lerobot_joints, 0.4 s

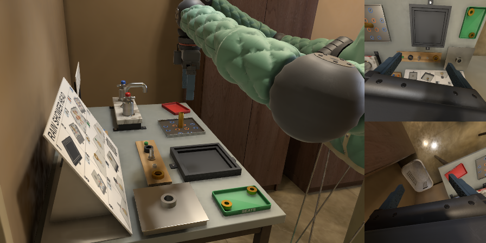R joints -37 86 63 106 94 -116 14, 533 -722 310, 0 1 -100, 1 100 1, 110. L joints 97 28 -82 108 -81 98 -99, 680 -20 252, 0 0 -100, 0 100 0, 110. Torso joints 624. Base. Camera 784 811 493, -10 -92 -38, -99 9 5
{"right_j1.pos": -36.8, "right_j2.pos": 85.6, "right_j3.pos": 62.7, "right_j4.pos": 105.7, "right_j5.pos": 94.0, "right_j6.pos": -115.5, "right_j7.pos": 13.7, "right_grip.pos": 100, "left_j1.pos": 96.6, "left_j2.pos": 28.2, "left_j3.pos": -82.1, "left_j4.pos": 108.4, "left_j5.pos": -81.2, "left_j6.pos": 98.4, "left_j7.pos": -98.7, "left_grip.pos": 100, "t1.pos": 623.6, "forward.pos": 0.0, "left.pos": 0.0, "turn_left.pos": 0.0}

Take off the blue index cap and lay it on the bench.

{"right_j1.pos": -31.3, "right_j2.pos": 85.1, "right_j3.pos": 57.1, "right_j4.pos": 105.4, "right_j5.pos": 93.6, "right_j6.pos": -115.3, "right_j7.pos": 13.9, "right_grip.pos": 100, "left_j1.pos": 96.6, "left_j2.pos": 28.2, "left_j3.pos": -82.1, "left_j4.pos": 108.4, "left_j5.pos": -81.2, "left_j6.pos": 98.5, "left_j7.pos": -98.7, "left_grip.pos": 100, "t1.pos": 623.4, "forward.pos": 0.0, "left.pos": -0.1, "turn_left.pos": 0.0}
